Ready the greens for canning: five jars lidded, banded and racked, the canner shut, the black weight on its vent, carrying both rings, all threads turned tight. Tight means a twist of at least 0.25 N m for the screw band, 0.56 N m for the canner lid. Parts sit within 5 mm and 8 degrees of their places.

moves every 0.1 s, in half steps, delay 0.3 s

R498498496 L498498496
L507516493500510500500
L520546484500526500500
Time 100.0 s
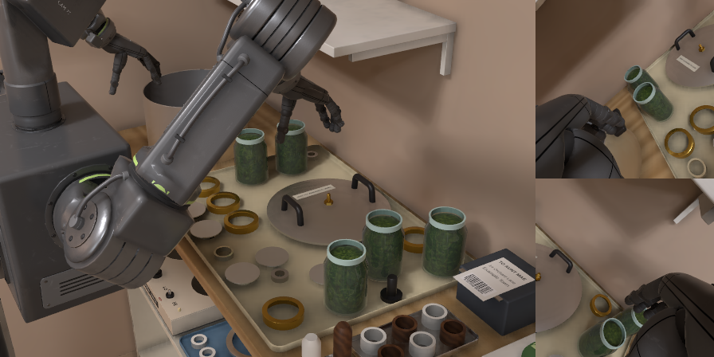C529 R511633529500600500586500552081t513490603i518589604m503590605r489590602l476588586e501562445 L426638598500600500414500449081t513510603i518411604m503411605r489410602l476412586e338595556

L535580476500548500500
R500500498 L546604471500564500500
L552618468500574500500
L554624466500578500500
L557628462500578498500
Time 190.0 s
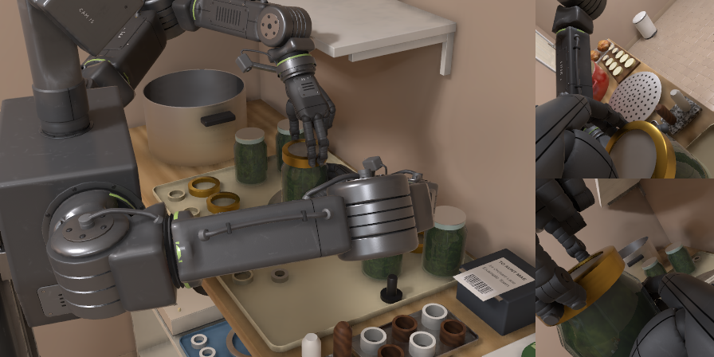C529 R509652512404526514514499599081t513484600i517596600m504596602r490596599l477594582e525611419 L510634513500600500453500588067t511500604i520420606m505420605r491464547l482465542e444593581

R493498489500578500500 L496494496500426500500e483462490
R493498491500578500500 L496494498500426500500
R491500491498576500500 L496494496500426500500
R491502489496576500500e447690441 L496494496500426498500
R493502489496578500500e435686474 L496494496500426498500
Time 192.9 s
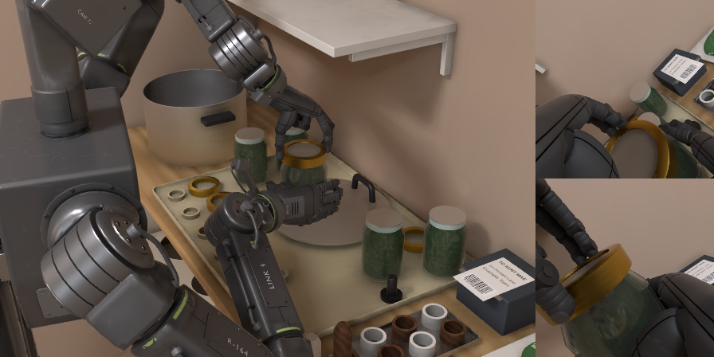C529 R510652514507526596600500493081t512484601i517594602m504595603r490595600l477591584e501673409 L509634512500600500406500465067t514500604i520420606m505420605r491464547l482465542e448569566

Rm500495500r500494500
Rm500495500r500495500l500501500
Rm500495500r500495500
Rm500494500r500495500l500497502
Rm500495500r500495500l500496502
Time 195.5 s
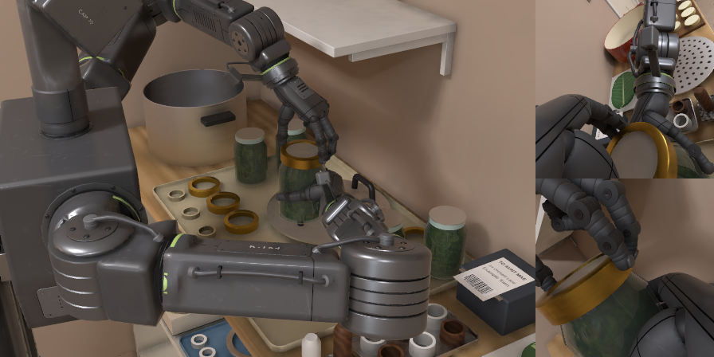C529 R507652513417524551552498586074t512497605i517587604m504581605r489582602l477582589e525609407 L510634512500600501424499565067t512501604i519421606m505422606r491464547l482465542e441588581

R496500496496444498500 L498496496500552500500
R496500496496456500500e495542556 L496496496500542500500
R496500496498472500500 L496496496500526500500
hold
hold
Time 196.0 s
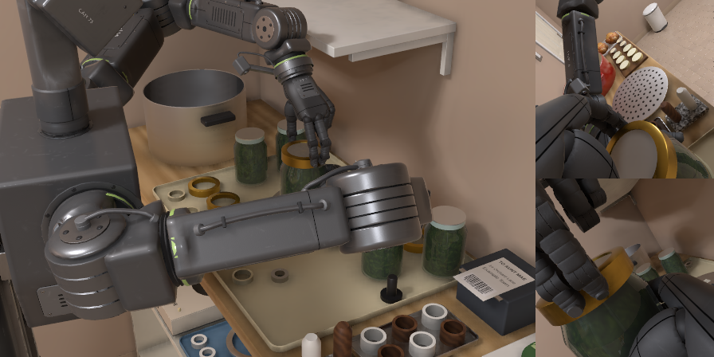C529 R507652512404526509509499600074t512498605i517587604m504581605r489583602l477581589e524609424 L510634512501600500458500591067t514501604i520420606m505421605r491464547l482465542e445593581

Lt495460494m502517498
R498498498
Lt493460494i500523500
R498498498498500500500t499512501i500496501m500494500r500496501l500499501
R498498496498504500500t501500500i499500500m500499500r500499500l500499500 Lt492460494
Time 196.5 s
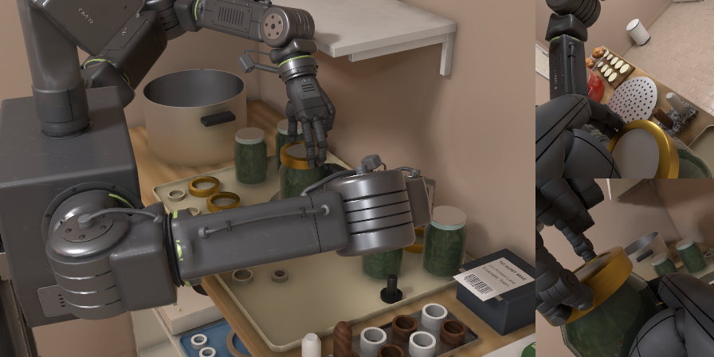C529 R507652511403526501500499600074t513498605i518587604m504581605r489583602l477581589e524611425 L510634512501600499465501594067t518501604i518420606m504422605r491464547l482465542e446594581

R498498496498504500500t500499500i500501500m500501500r500501500l500501500
R496498496500504500500t500499500i500502500m500502500r500502500l500502499
Rt500499500i501503500m500502500r500503500l500503499 L498494496
Rt500498500i501503500m500502500r500503500l500503499
Rt500492498i501505498m500508499r500508499l500507496 Lt501461494m501520497
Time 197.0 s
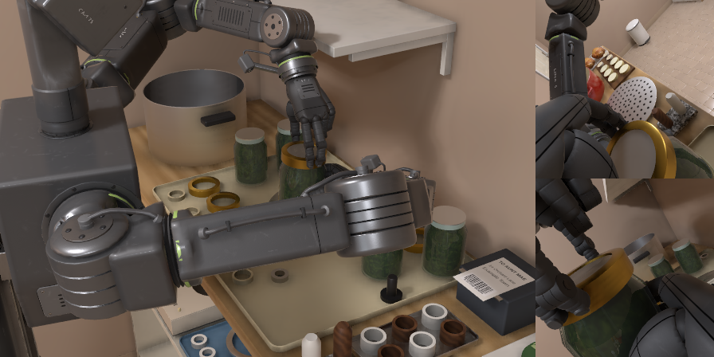C529 R507652511404526503503499600079t513495604i517589604m504583605r489584602l477582589e524611424 L510634512500600499465501594067t510500604i520420606m506420606r491464547l482465542e446594581

Rt499486494i500508495m500513496r500512495l500510493
R509496495t499485492i500510493m500512495r501511495l500510493
R529488493500496500500t500491495i500510493 Lt502461494m499520497
R557482491500504500500t500498498i501508493e500518500
R586474484500520500500i501504496 Lt505462494
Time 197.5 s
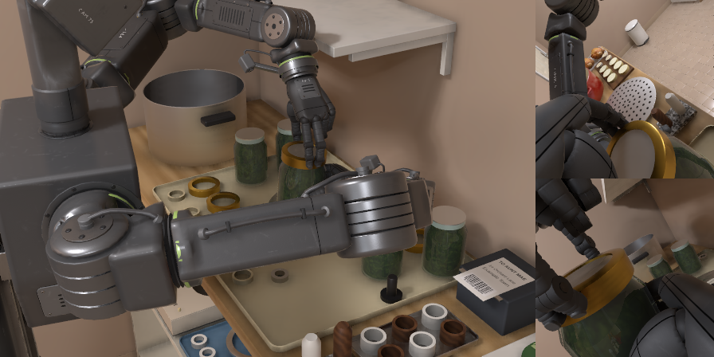C529 R508652511404526504504499600081t512482600i517598600m504595602r489596599l477591584e524611424 L510634512500600499466501594067t509500604i521421606m507420606r491464547l482465542e446593581

R583470480500540498500t501502501i500497501l499503497 L491498507500498500500t507462494
R553470478498560498500t500501501i500494503 L483502524500490500500
R514470482496572496500e504458386 L470508551500480500500
R491472487496580496500e496460381 L457516577502472500500t506461494i496523499
R481474490495582495500l499503497e490480382 L442524602502462500500
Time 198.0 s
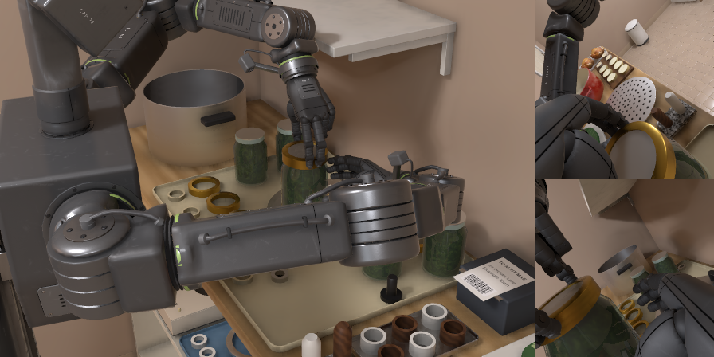C529 R522647510406526520520500598081t513480598i518601597m504598600r490599597l477593582e525611417 L510635513500600499465501594067t510500604i521420606m506420606r491464547l482465542e445594582

R479476491495582495500 L433532621502454500500
R479478491495580495500 L428538634500448500500
R479480489495580495500 L425540640500444502500
R481480488495576495500e490606450 L424536644500440502500
R485480488495568495500 L424532646502438502500
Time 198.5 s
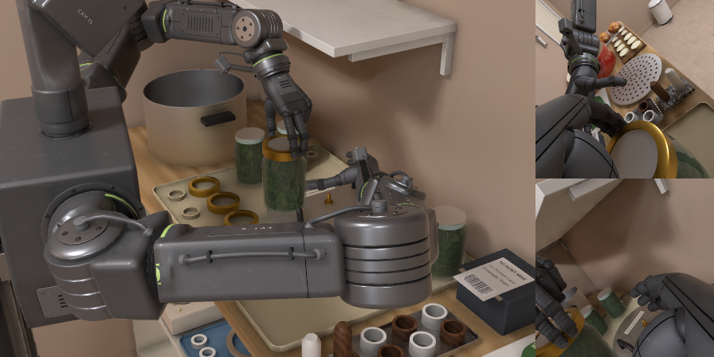C529 R520642510431530566569501572081t512481599i518598599m504598600r490599597l477594581e524609394 L499641534501600500441501581067t514500604i519420606m505421606r491464547l482465542e422606588

R491482489496552498500 L426524650502436502500e381588466
R495488493500532498500 L428516653502432502500e398566462
L431504655502430502500e410538461
L435490657502426502500e422504465
L437476658502426502500e435476470
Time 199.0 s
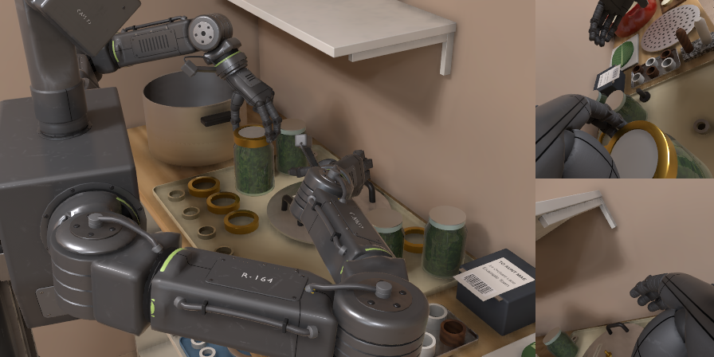C529 R518639509466534587593501536081t512481599i518598599m504598600r490599597l477594581e522624388 L485648564501600499413501549067t514500604i519420606m505421606r491464547l482465542e394624583

L439466658502424502500e452464478
L441458658502424502500t501461494i499523500e469460486
L445454659504422500500e485464494
L447450659504422500500e498462502
L447452657504422500500e509468509
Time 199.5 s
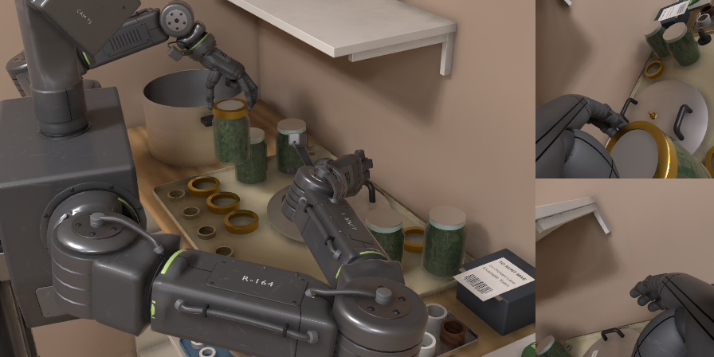C529 R518639509468534588594500534081t512481599i518598599m504598600r490599597l477594581e522625388 L473645597500600499400500499067t514500604i519420606m505421606r491464547l482465542e382622578

Re500502502 L447454657502424500500e519462512
L445458657502424500500
L445466659502424500500
L445474659502426500500
L448486653502428500500
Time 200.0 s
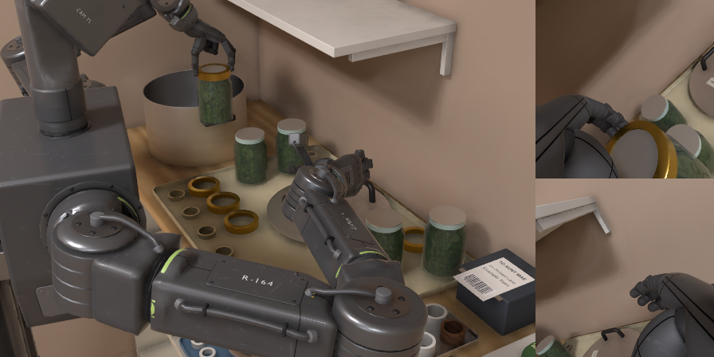C529 R518639510467534588594500534081t512481599i518598599m504598600r490599597l477594581e522625388 L462637629500600499414499448067t513500604i520420606m506421606r491464547l482465542e383615578

L453496645504434500500
L459504626504442500500
L468508603504454500500
L477508572502468500500
R498498496500500500500 L487504539502482500500
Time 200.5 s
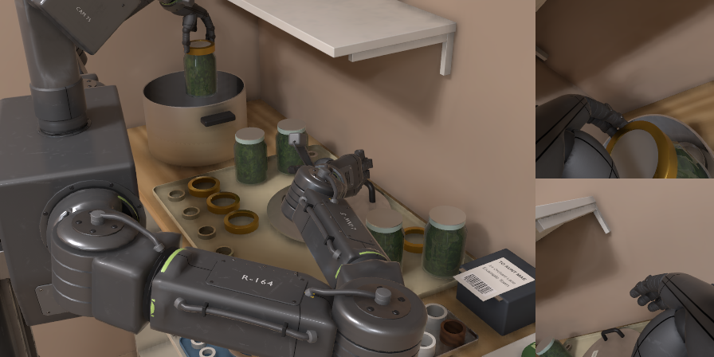C529 R518639510468534588594500534081t512481599i518598599m504598600r490599597l477594581e522626388 L452636661500600499448499415067t513500604i520420606m506421606r491464547l482465542e396613584

hold
hold
hold
hold
hold
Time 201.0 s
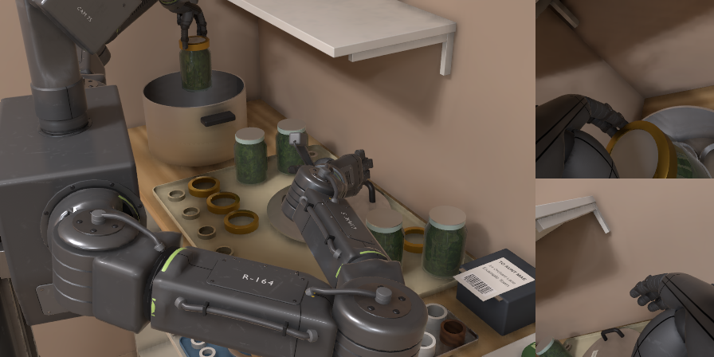C529 R519639510468534588594500534081t512481599i518598599m504598600r490599597l477594581e522625388 L449638671500600499461500408067t513500604i520420606m506421606r491464547l482465542e403613586

hold
R499498494 L501492494
L501490492
hold
hold
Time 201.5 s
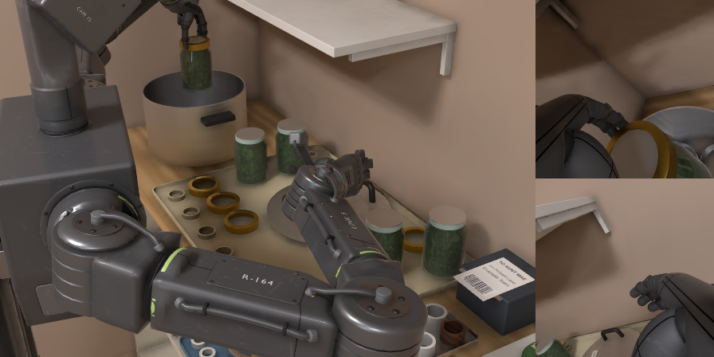C529 R519639510468534588594500534081t512481599i518598599m504598600r490599597l477594581e522625388 L450638671500600500461500408067t513500604i520420606m506421606r491464547l482465542e403613586

hold
hold
Lt503461494
L500498496
L505516495
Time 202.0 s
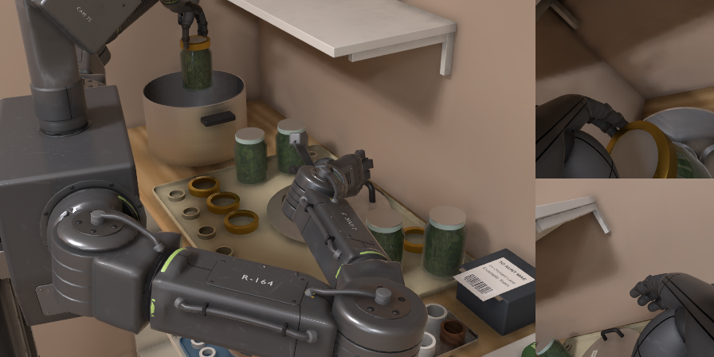C529 R519639509468534588594500534081t512481599i518598599m504598600r490599597l477594581e522625388 L450638670500600500461500408067t513500604i520420606m506421606r491464547l482465542e403613586

L513536495500502500500
L525552497502504500500
L538560499500504500500
R498498496 L553566498500506500500
L559572499500506500500
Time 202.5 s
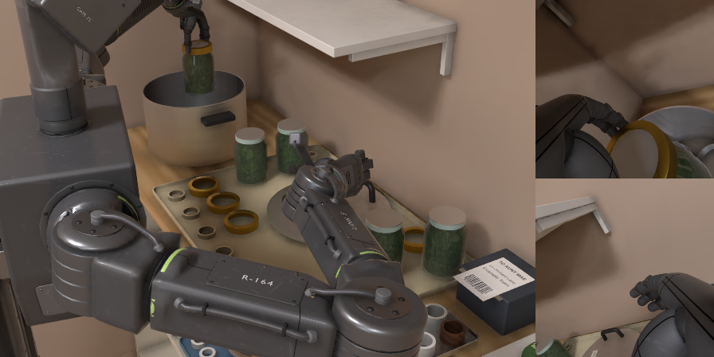C529 R519639509468534588594500534081t512481599i518598599m504598600r490599597l477594581e522625388 L452643670500600500460500408067t513500604i520420606m506421606r491464547l482465542e403614586

L557578499500506500500
L546578499502506500500
L529578497
L513572495
L501564494
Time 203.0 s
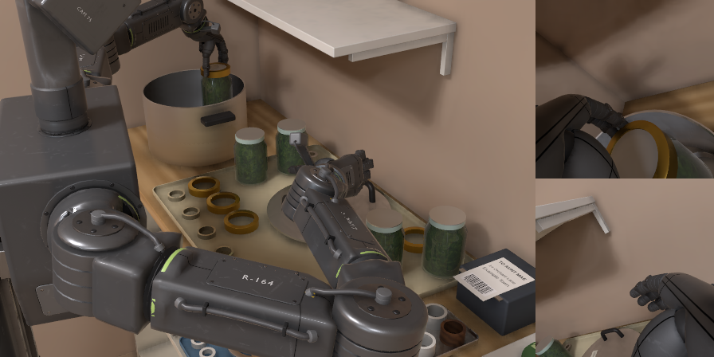C529 R519639509468534588594500534081t512481599i518598599m504598600r490599597l477594581e522625388 L463659671499600499456499410067t513500604i520420606m506421606r491464547l482465542e410616588

L499554494
L499542494
L498530496
L496516496
hold
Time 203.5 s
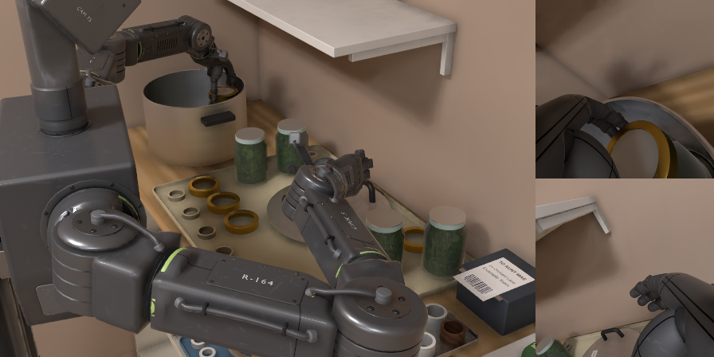C529 R519639509468534588594500534081t512481599i518598599m504598600r490599597l477594581e522625388 L465674671500600500455500411067t513500604i520420606m506421606r491464547l482465542e413619588

hold
hold
L498494496
L498498496t503465496i497521500m500517498
L498498496500504500500t501484500i499510501m500508500
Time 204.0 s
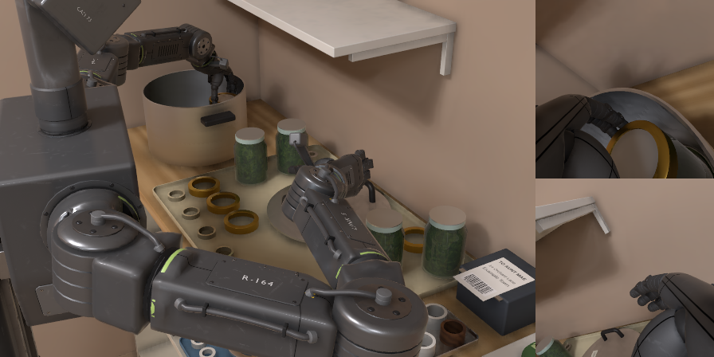C529 R519639509468534588594500534081t512481599i518598599m504598600r490599597l477594581e522625388 L465676671500600500455500411067t514500604i520420606m506421606r491464547l482465542e413620588

L498498496500508500500t499500500i500499500m500499500
Lt499501500
L498496496498506500500t499501500i500498500m500498500
L500480496498500500500t499501500i500498500m500498500
L501456494500496500500t500503500i500497500m500496500
L507432477500498500500t499505500i500496500m500495500r500502502l500501503
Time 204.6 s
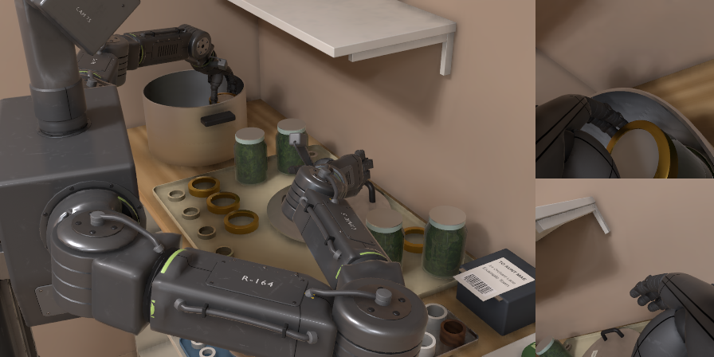C529 R519639509468534588594500534081t512481599i518598599m504598600r490599597l477594581e522625388 L465676671500600501452500412072t514503604i520418605m505419605r491464547l482465542e414620588

L514418453500508500500i500498500m500497500r500501503
L528426415500524500500t499501500r500502506l501502505
L540446380500538500500r500501504l500501502e427478485
L553472355500548500500l501502503e429484484
L563494342498554500500r500500502e444490483
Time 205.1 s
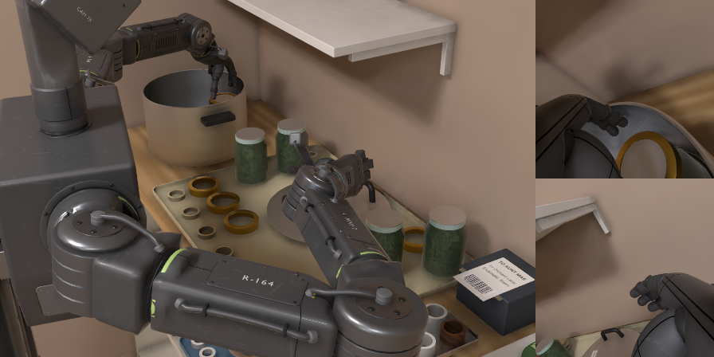C529 R519639509467534588594500534081t512481599i518598599m504598600r490599597l477594581e522625388 L466666667500600500451500413081t513508604i520414605m505414606r491465549l481466545e407616587

L569510339498556500500e461492487
L575520342498556500500r500500502l500500501e482500496
L581524344498556500500r500500502
L586528349496556500500
L594530354496556500500l500499501
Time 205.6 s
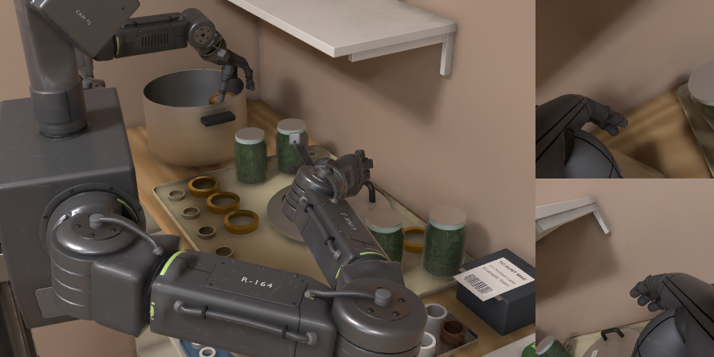C529 R519639509467534588594500534081t512481599i518598599m504598600r490599597l477594581e522625388 L478662639500600501425501434081t513507604i520414605m505414606r492466554l482468549e396614584

L601534359496556500500
L609538366498554500500
L612540370498554500500
L617540377498552500500
L621540381500550500500
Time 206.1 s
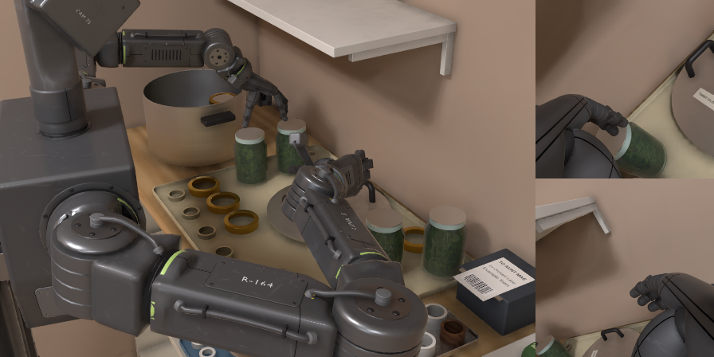C529 R519639509468534588594500534081t512481599i518598599m504598600r490599597l477594581e522625389 L496668610500600500406500466081t513507604i520414605m505414606r492466556l482467550e403616587

L622542386500548498500
L626542390500546498500
L628542392500544498500e637536482
L629544395500542500500e645538469
L631544399500542498500e650538455
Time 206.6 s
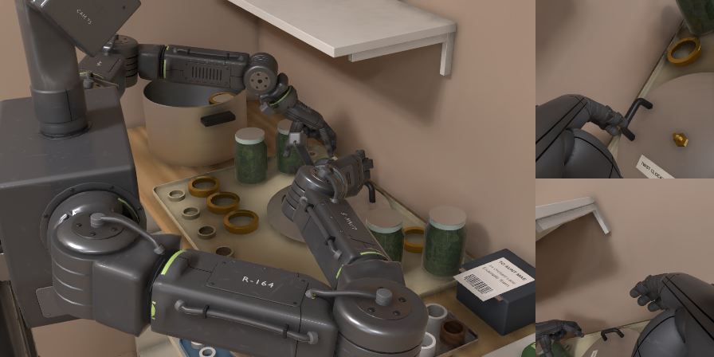C529 R519639509468534588594500534081t512481599i518598599m504598600r490599597l477594581e522625389 L520677586499600500400499501081t513507604i520414605m505414606r492466556l482467550e426624588

L633544401500540498500
L630544407500538498500
L625542412500534498500
L612538423500530498500
L596532435500524498500
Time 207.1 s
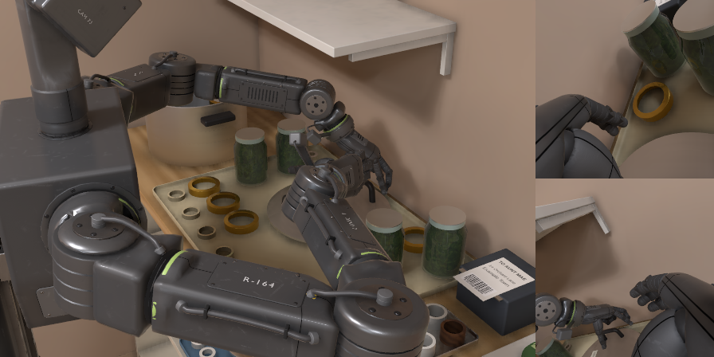C529 R519639509468534588594500534081t512481599i518598599m504598600r490599597l477594581e522625389 L547687566499600500405499531081t513507604i520414605m505414606r492466556l482467550e455631579

L566522455500516498500
L535512476
L511504491
hold
hold
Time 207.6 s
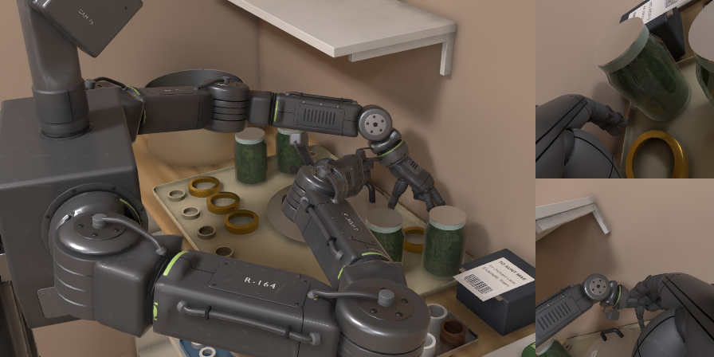C529 R519639509468534588594500534081t512481599i518598599m504598600r490599597l477594581e522625389 L567694552499600499412500548081t513507604i520414605m505414606r492466556l482467550e475637562

hold
hold
hold
L496498500
L496498502
hold
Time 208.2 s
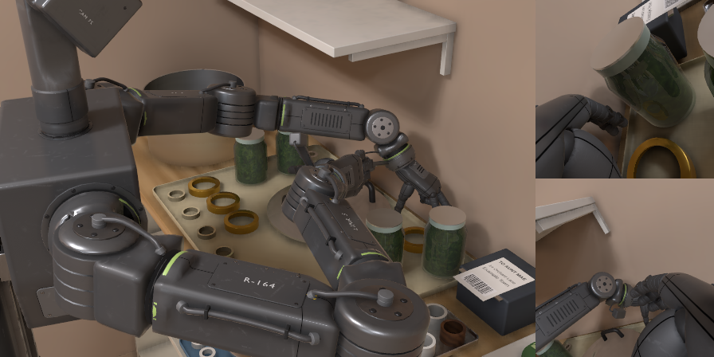C529 R519639509467534588594500534081t512481599i518598599m504598600r490599597l477594581e522625389 L568694552500600500412500548081t513507604i520414605m505414606r492466556l482467550e476637562

hold
hold
L495512495t500501500i499499500m500499500
L495528493502502500500t500502499i499498499m500497499
L495542493
L496548496m500498500
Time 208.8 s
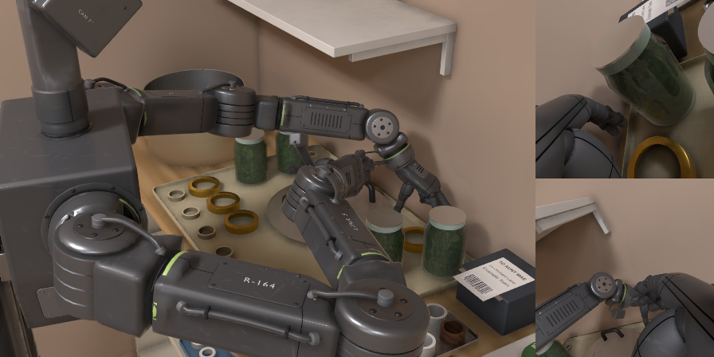C529 R519639509467534588594500534081t512481599i518598599m504598600r490599597l477594581e522625389 L568694553500600500412500548081t513507604i520414605m505414606r492466556l482467550e476637562

L496544498
L496536498i501496499
L496524498
hold
hold
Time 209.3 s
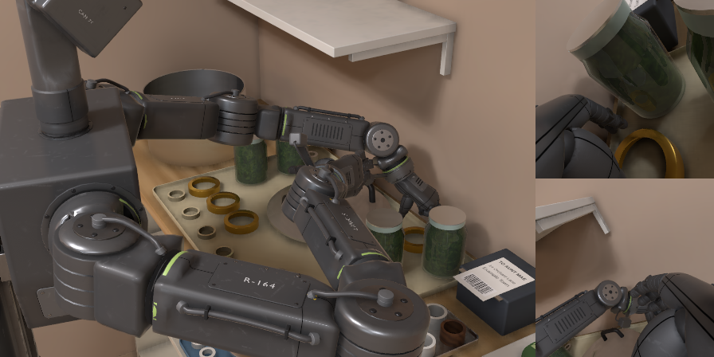C529 R519639509468534588594500534081t512481599i518598599m504598600r490599597l477594581e522625389 L568703552500600500413499549081t513509603i519416606m505411605r492466556l482467550e477642559

hold
hold
Lt500497502i500503501m500502500
Lt500495502i500505501m500505500
hold
Lt500496500i500504500m500505500
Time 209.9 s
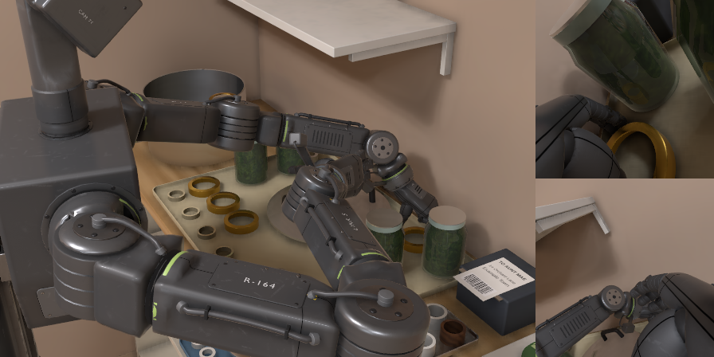C529 R519639509467534588594500534081t512481599i518598599m504598600r490599597l477594581e522625389 L568705552500600501413500549081t513509603i520412605m505411605r492466556l482467550e477643558

Li500504500m500505500
Lt500497500m500505500
Lt500503500i500499500m500505500
Lt500493501i500502500m500502500
Lt501476501i499510501m500509500r500500498l501500498
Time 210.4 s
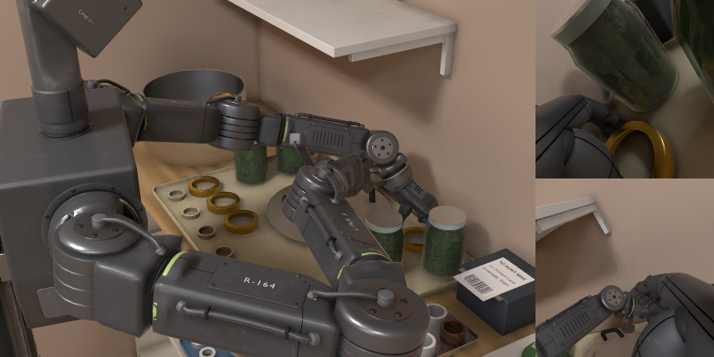C529 R519639509467534588594500534081t512481599i518598599m504598600r490599597l477594581e522625389 L568705552500600501413499549073t513504605i520418606m505418605r492466556l482467550e477643558

Lt502460498i499518501m500515499
R494502497 L496494498t502460496i499520501m500520498r500500497
R477516493 L494478499500498500500t501462495i498521500l501500498
R457534487 L488458501500492500500r500500498
R436554480e489554495 L474436501500482500500r500500498l500500498e463460556
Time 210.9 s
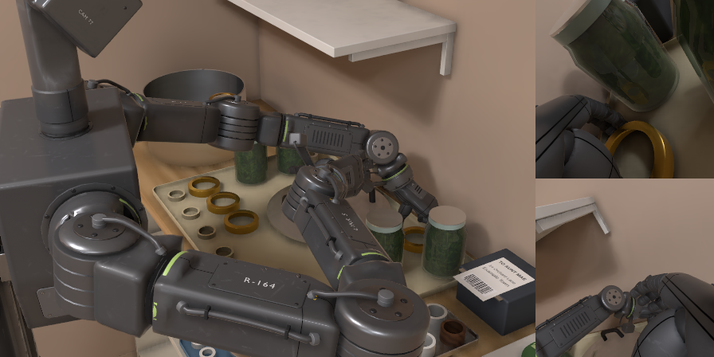C529 R519639509467534588594500534081t512481599i518598599m504598600r490599597l477594581e522625389 L568705552500600501413499549068t513500605i520419606m505419605r492466554l482467548e477643558

R424564479 L457420503500472500500r500500498l500500498
R422564479 L441414507498462500500
R430556482 L432412512498456500500r500500498l500499498
R453536486 L428408516498454500500
L430406516500452500500
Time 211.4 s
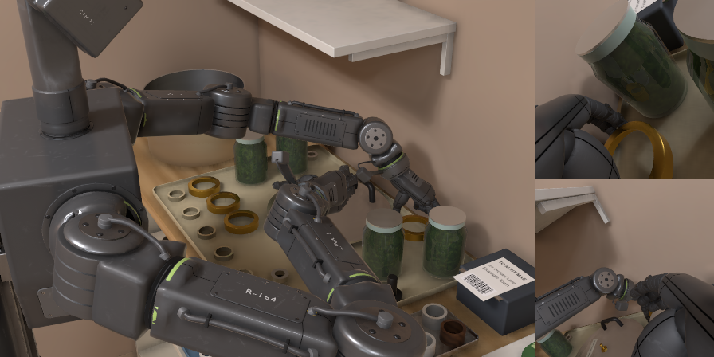C529 R509648506468534588594500534081t512481599i518598599m504598600r490599597l477594581e520636388 L564695553500600501408499539068t512500605i520420606m505419605r492466551l482467546e469635569

R491506495 L435408506500452500500t503462495r500499498l500499499
L441418491500452500500
L451438458500452500500
L462456427500452500500
L480468399500454500500e543492479
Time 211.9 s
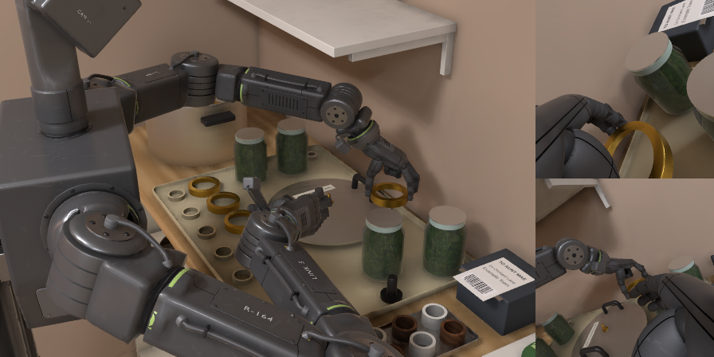C529 R502654505468534588594500534081t512481599i518598599m504598600r490599597l477594581e518642387 L550677555500600500400500508068t512500605i520420606m505419605r492466549l482466544e455625580

L496472383500458500500e569486464
L507468386500466500500r500499499e580472455
L514466403500474500500e574458456
L512472435e552464466
hold
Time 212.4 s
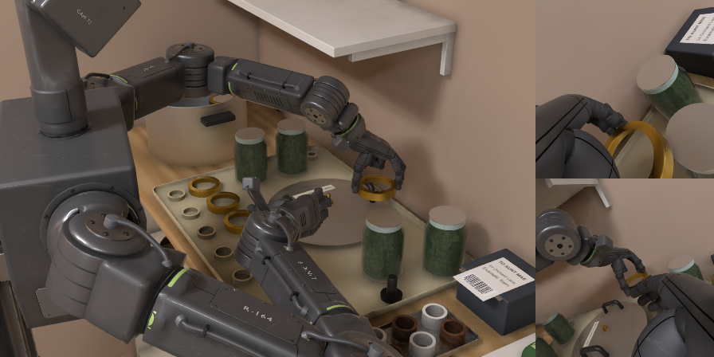C529 R502654505468534588594500534081t512481599i518598599m504598600r490599597l477594581e518642387 L545669539500600500403500476068t513500605i520420606m505419605r492465548l482465543e462622577

hold
hold
L498498500
R498500500
L498508498
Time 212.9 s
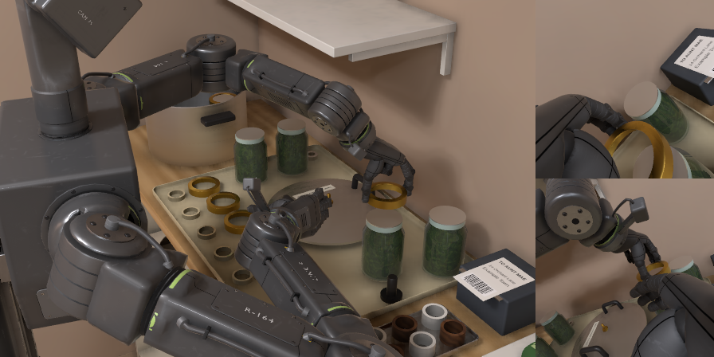C529 R502654504467534588594500534081t512481599i518598599m504598600r490599597l477594581e518642387 L547665529500600500405500468068t513500605i520420606m505419605r492465547l482465543e468618573

L494524497500498500500e504496498
L494540497e504498496
L494550497e502506498
L496552498e502516498
L496548498
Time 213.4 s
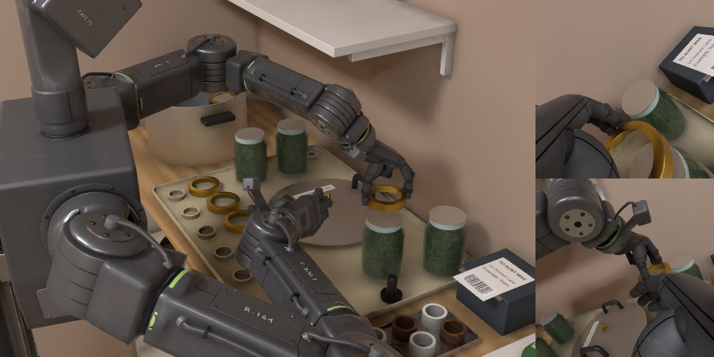C529 R502654504468534588594500534081t512481599i518598599m504598600r490599597l477594581e518642387 L547668529500600500405500467068t513500605i520420606m505419605r492465547l482465543e468617573

L498534498
hold
hold
hold
hold
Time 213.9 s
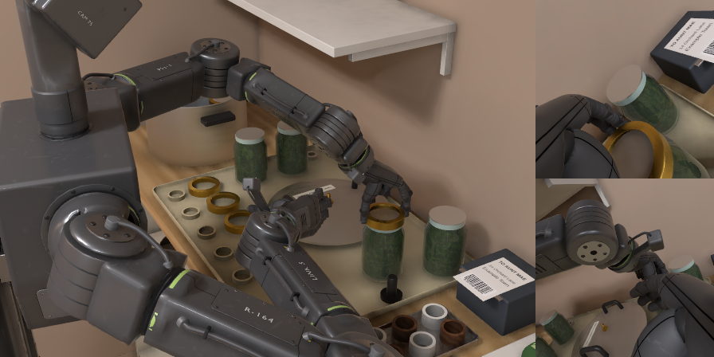C529 R502654505468534588594500534081t512481599i518598599m504598600r490599597l477594581e518642387 L547677529500600500406500467068t513500605i520420606m505419605r492465547l482465543e469620572

L498500500500520500500
L498500502500540500500
L498500502500566500500
L496498504500582500500e469488523
L498498502498594500500
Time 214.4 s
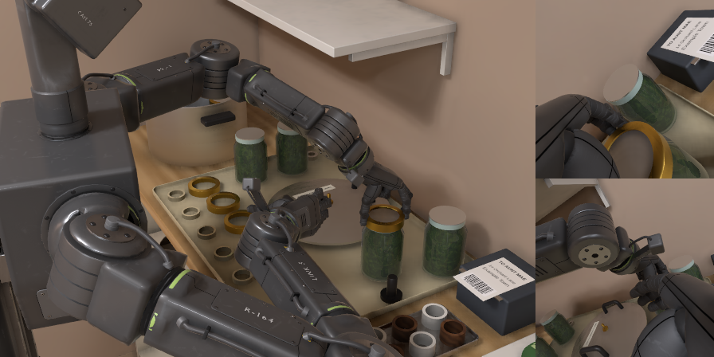C529 R502654504467534588594500534081t512481599i518598599m504598600r490599597l477594581e518642387 L547678529500600500403500475068t513500605i520420606m505419605r492465547l482465543e468620573

L498498502498598500500
L500498502498600500500
L502498504500600500500t500463496r499499500
L502498504500600500500
L502498502500602500500
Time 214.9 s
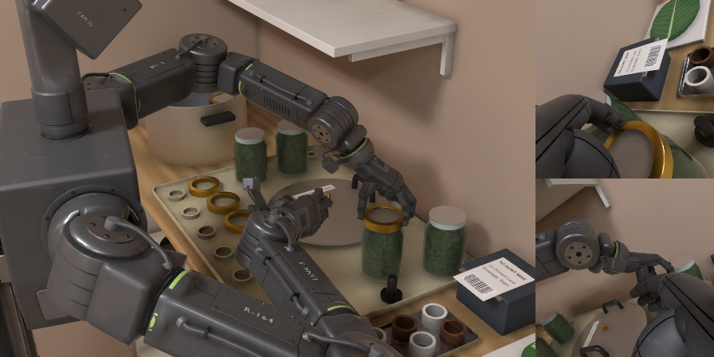C529 R502654505468534588594500534081t512481599i518598599m504598600r490599597l477594581e518642387 L546678529500600500407500537067t514499605i520420605m505419605r492465547l482465543e462619577

L500498498498604500500
L500498496498602500500
L500498496498600500500e563520445
L500498496500592500500
L498498496500570500500e556492448
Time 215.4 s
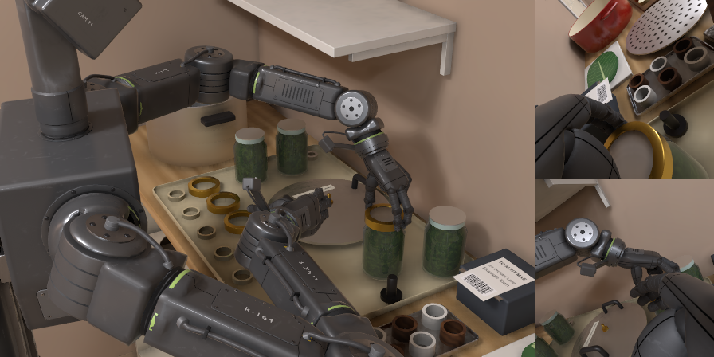C529 R502654505468534588594500534081t512481599i518598599m504598600r490599597l477594581e518642387 L547678530500600500452500588068t513500605i520420605m505419605r491464547l482465543e468625572

L498496496502546500500
L498488498502524498500
L498478500e515476490
L498464500e508468497
L496454498e504462500
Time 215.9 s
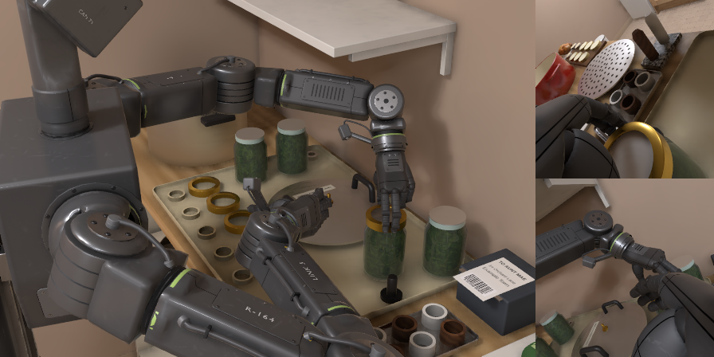C529 R502654504468534588594500534081t512481599i518598599m504598600r490599597l477594581e518642387 L547678530500600499497501600068t512500605i520420605m505419605r491464547l482465543e477625564

L496460498e504474498
hold
L498482500
hold
hold
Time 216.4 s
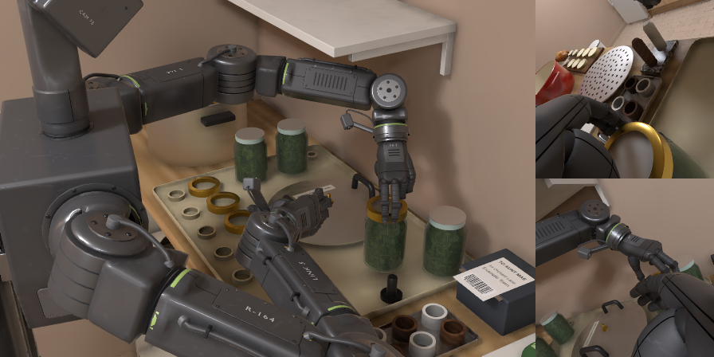C529 R502654505468534588594500534081t512481599i518598599m504598600r490599597l477594581e518642387 L547672530500600500498500600068t512500605i520420605m505420606r491464547l482465543e477620564

L496492498
hold
hold
hold
R515500476 L474490499500488500500
R534500450e487472436 L450486500500476500500
